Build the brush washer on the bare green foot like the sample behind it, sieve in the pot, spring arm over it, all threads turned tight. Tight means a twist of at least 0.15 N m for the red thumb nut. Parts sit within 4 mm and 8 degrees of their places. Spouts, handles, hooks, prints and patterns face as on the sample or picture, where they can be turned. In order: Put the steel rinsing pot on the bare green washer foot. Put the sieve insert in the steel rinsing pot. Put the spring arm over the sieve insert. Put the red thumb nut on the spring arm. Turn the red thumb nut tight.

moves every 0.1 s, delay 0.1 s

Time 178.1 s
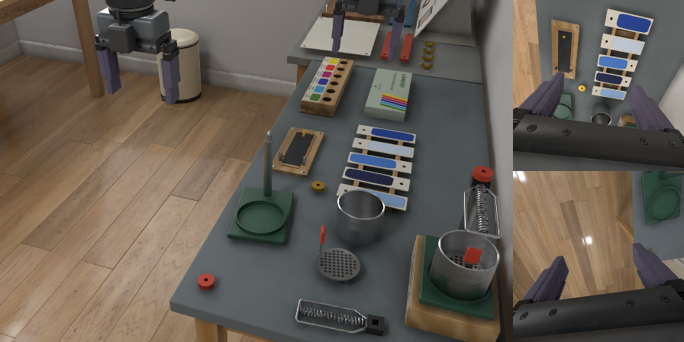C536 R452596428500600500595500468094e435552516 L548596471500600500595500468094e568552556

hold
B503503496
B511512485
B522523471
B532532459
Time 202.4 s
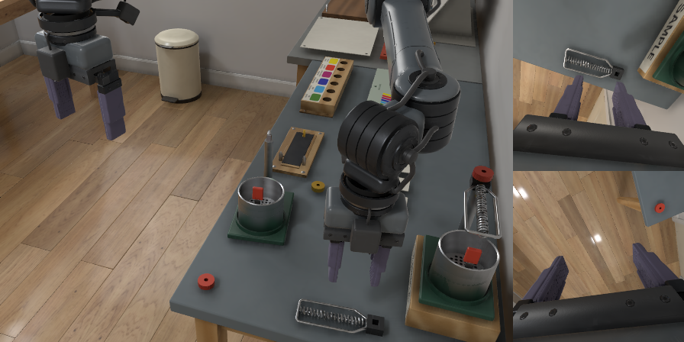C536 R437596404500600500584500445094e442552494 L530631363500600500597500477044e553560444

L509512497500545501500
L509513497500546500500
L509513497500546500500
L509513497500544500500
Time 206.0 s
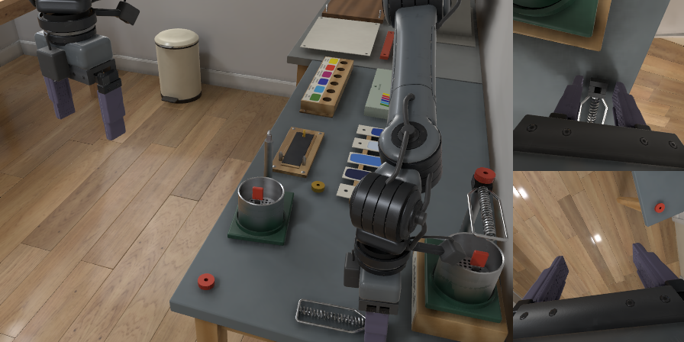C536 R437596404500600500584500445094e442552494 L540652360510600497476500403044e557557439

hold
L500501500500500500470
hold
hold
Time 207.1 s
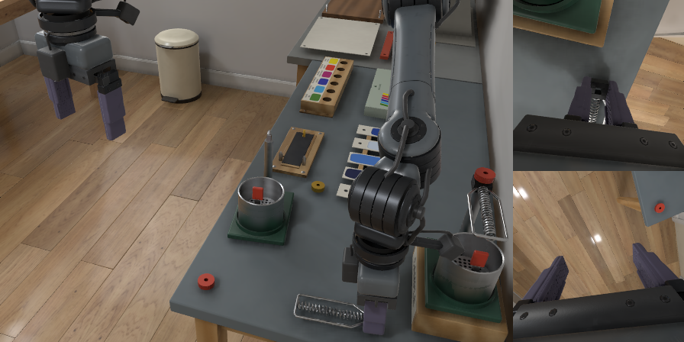C536 R437596404500600500584500445094e442552494 L539649361509600497477499403023e557558441

L481474531501476506500
L479473534500469506500
L479474537500465506500
L479475538499462506500
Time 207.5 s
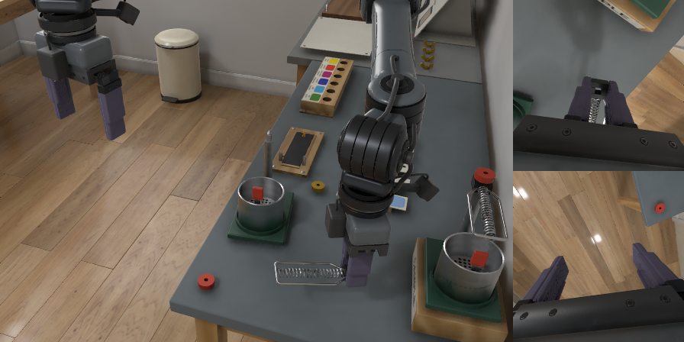C536 R437596404500600500584500445094e442552494 L531637374501600499512499401023e551563460

L479476538499460504500
L479477538500459502500
L479478538501460501500
L480479539501463500500
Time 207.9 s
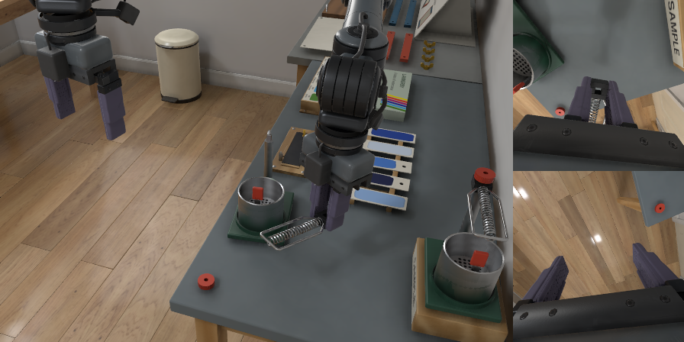C536 R437596404500600500584500445094e442552494 L522626391496600496567500425023e548563480

L480480540503467498500
L480482541505471498500
L479483542507478499500e525496497
L479484543507486499500e519497496
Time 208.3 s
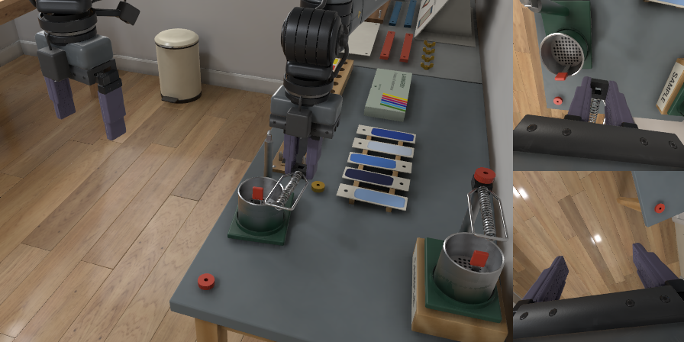C536 R437596404500600500584500445094e442552494 L513617409500600498595500468023e562561486

L480487540507494499500e513498497
L482491535506498499500e508498498
L485494527504500499500
L490497519
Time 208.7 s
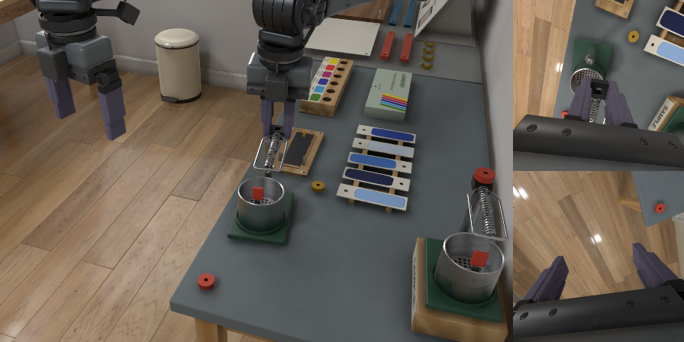C536 R437596404500600500584500445094e442551494 L506612425501600507598500481023e569560484

L495499509
hold
L500500500
L500500500
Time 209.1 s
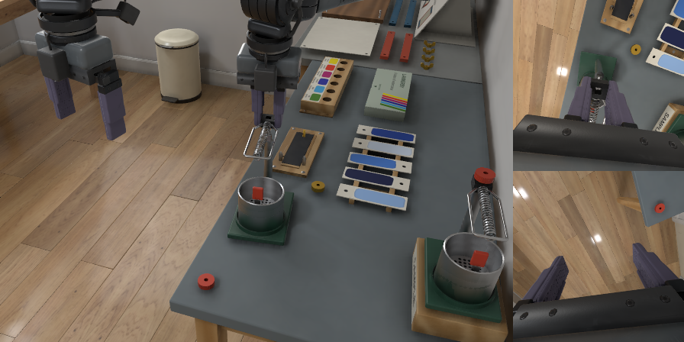C536 R437596404500600500584500445094e442551494 L502611432502600509598500481023e570560484

L500501500
L501505502
L502510504501501500500
L502511503
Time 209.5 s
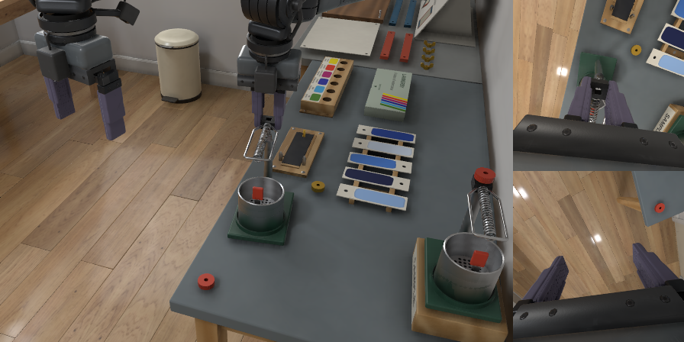C536 R437596404500600500584500445094e442551494 L503612433502600510598500481023e570560484

L500509501
L500507500
L500506500
L499507499
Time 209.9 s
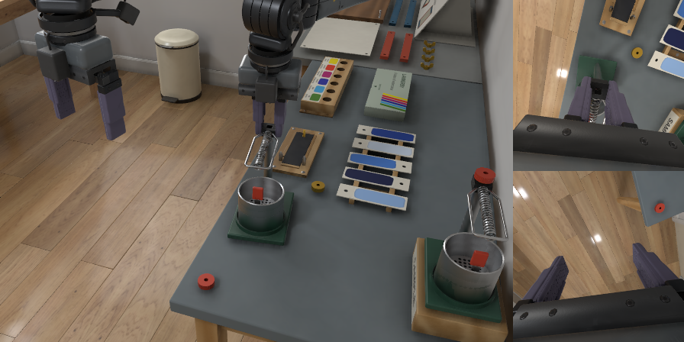C536 R437596404500600500584500445094e442551494 L503616434502599510598500480023e569559487

L500507499
L500506500
L500504500
L500502500
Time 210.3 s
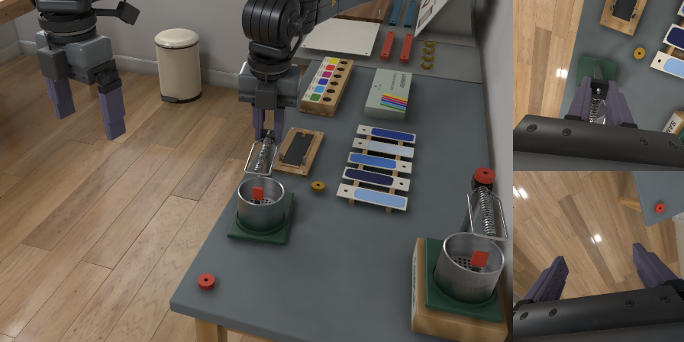C536 R437596404500600500584500445094e442551494 L503619434502599510598500480023e568560488

hold
hold
L500501500500500500521
hold
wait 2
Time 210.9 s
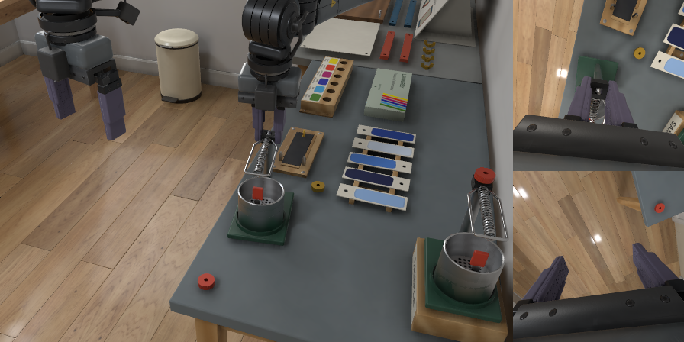C536 R437596404500600500584500445094e442551494 L503619434502599510598500480030e568560488

L500500500
hold
L500495500
L500486500500499500500
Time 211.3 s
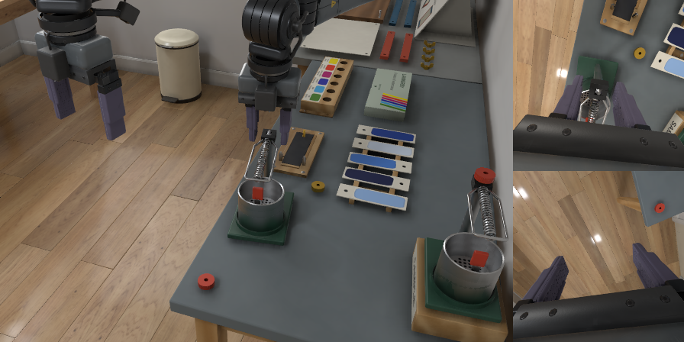C536 R437596404500600500584500445094e442551494 L503619434502599510598500480044e568560488

L498480493500497500500
L496478482499493499500
L492482469499488499500
L488490458499483499500
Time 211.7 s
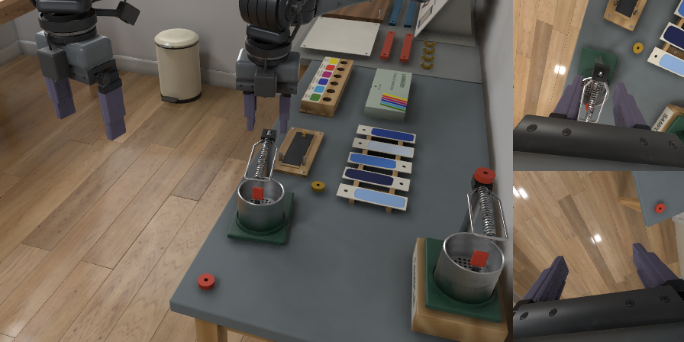C536 R437596404500600500584500445094e442551494 L501611428502600509599499488044e568560483

L485498454498479498500
L484505453497477498500
L484513454497475499500
L483520457497474499500
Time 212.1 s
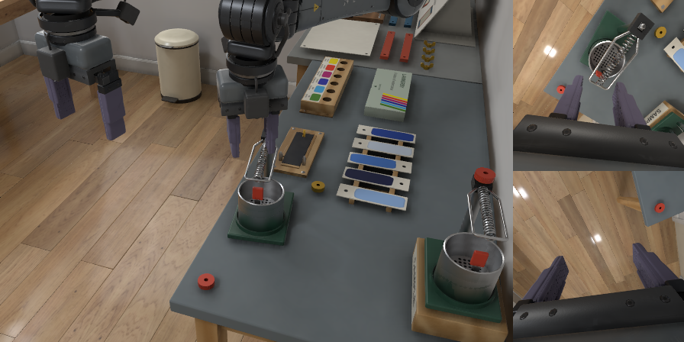C536 R437596404500600500584500445094e442551494 L494611408501600507598497521044e557563469

L482525461497473499500
L482530464497473500500
L483535468497475500500
L483538473497477500500
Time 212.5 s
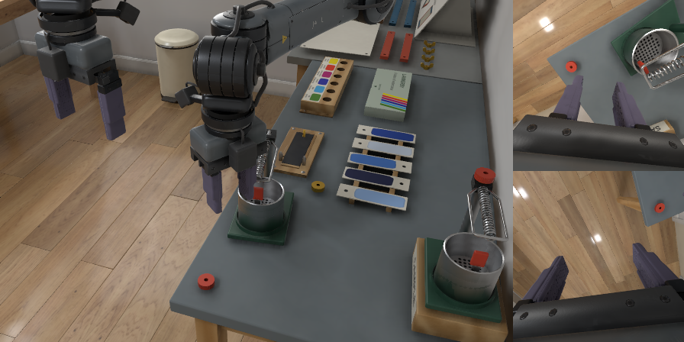C536 R437596404500600500584500445094e442551494 L487621392500600504583498555044e541563460

L484539478497479500500
L486538484498483500500
L489533489498488500500
L492525493498493500500
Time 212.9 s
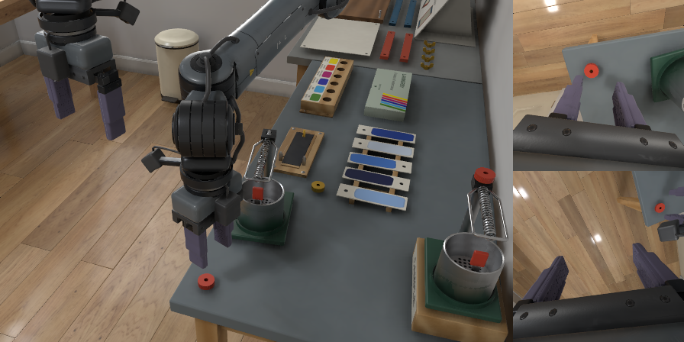C536 R437596404500600500584500445094e442551494 L479640382500600501560499580044e522558454

L496516497499496500500
L498507499
hold
hold
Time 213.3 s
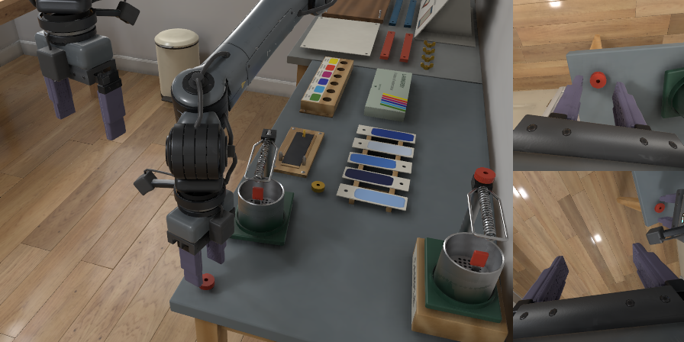C536 R437596404500600500584500445094e442551494 L477646380500600500555500583044e517555451

hold
hold
L500507500
L500513500
L500514500
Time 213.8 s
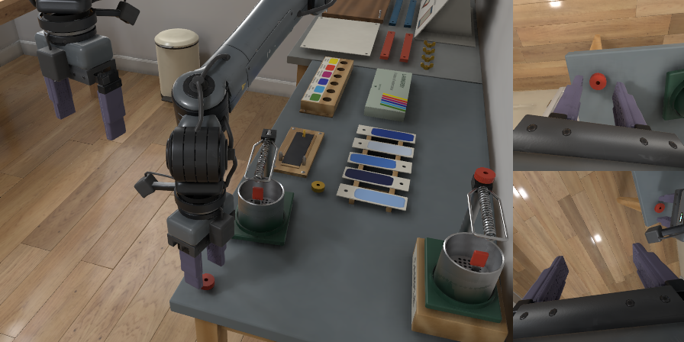C536 R437596404500600500584500445094e442551494 L477648380500600500556500583044e517555450

L500511499500500500460
L500508499500500500460
L500505500500500500460
L500502500500500500461
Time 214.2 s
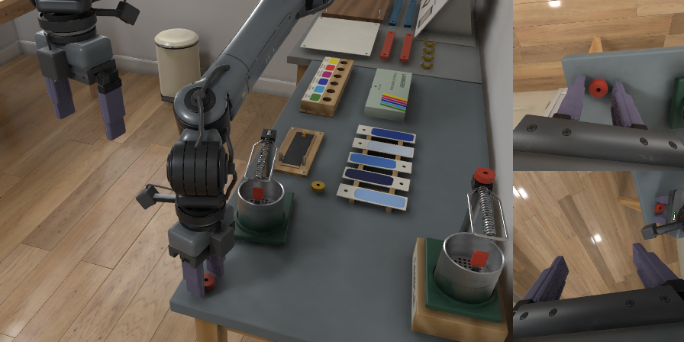C536 R437596404500600500584500445094e442551494 L477652380500600500556500583032e515554448

L500501500
hold
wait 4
L500492500500498500500
L501482502500496500500
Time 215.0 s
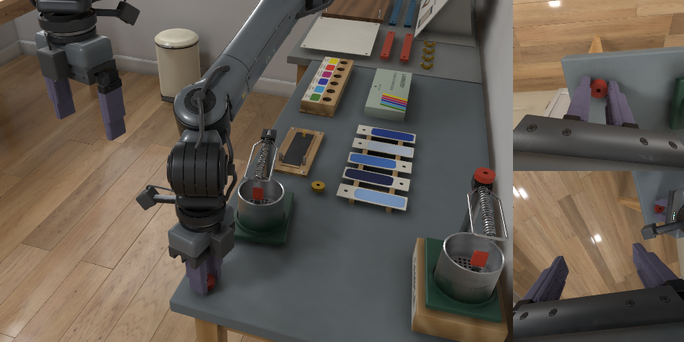C536 R437596404500600500584500445094e442551494 L478652380500600500555500583025e515554447

L503470506500491499500
L506463511500486499500e519513521
L508459518500482500500e527514520
L512459524500478500500e530512515
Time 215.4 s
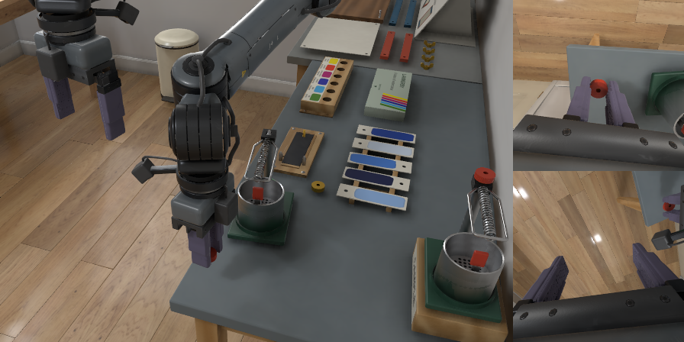C536 R437596404500600500584500445094e442552494 L479638384500600500541500591025e520557454

L513462528501475500500
L514465531501473500500
L515467534501471500500e557504487
L516471537501471500500e562500486
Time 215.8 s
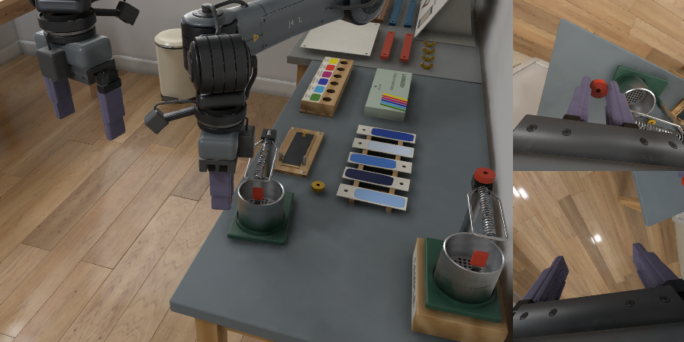C536 R437595404500600500584500445094e442552494 L485621396499600499503501600025e536562458

L519474539501472499500e558497491
L519476541502472500500e552494497
L519480542501474500500e546491496
L520484543501476500500e542488492
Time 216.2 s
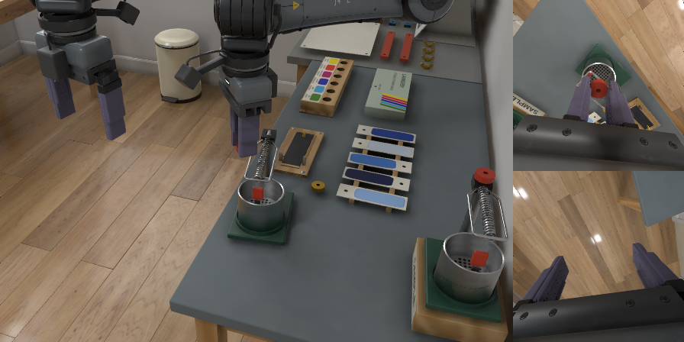C536 R437596404500600500584500445094e442551494 L493609414499600500461500592025e562561453

L519491540501480500500e536488494
L517497536501484499500e528491500
L513502528500489499500e520495508
L509505518500494500500e513498515
